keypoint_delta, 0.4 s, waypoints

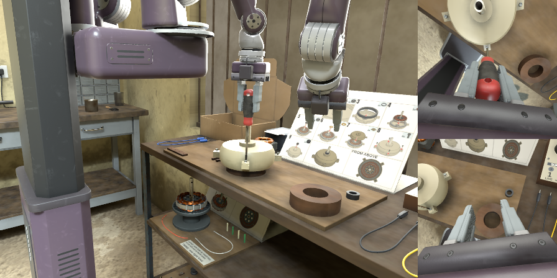R 269 131 704, 31 76 57, 89 -2 -46, 46. L 114 120 861, -1 100 0, 89 1 -46, 32. Base. Camera 352, 0 24 97, 100 -1 0

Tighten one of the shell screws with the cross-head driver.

R500500499500501499500501499 L498499501492500541509500455 B500500500
